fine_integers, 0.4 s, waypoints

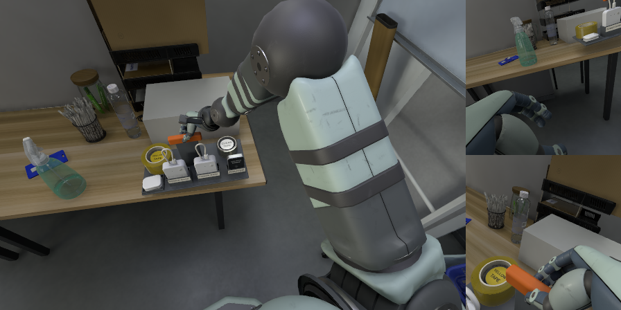R 597 -102 975, 8 54 -84, 99 -15 0, 11, tips 12 26 104, 16 50 105, 3 49 105, -11 48 101. L 269 399 837, 0 -57 -82, -100 2 -1, 35, tips 13 -16 104, 20 -63 105, 5 -63 105, -8 -34 55. Base. Head -26 50. Camera 126 -35 1430, 57 -28 -77, -44 -90 0
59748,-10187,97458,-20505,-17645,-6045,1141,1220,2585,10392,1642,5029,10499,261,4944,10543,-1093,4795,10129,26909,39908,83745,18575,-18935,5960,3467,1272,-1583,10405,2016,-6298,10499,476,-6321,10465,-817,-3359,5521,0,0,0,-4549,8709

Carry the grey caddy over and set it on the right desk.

59596,-10203,97876,-20491,-17636,-5982,0,2158,7207,6875,1721,2391,9060,431,3292,9671,-981,4053,9794,26784,39966,83752,18566,-18929,5996,3454,1284,-1591,10407,2012,-6350,10496,474,-6369,10493,-820,-3352,5474,4622,-5438,26,-4554,8709
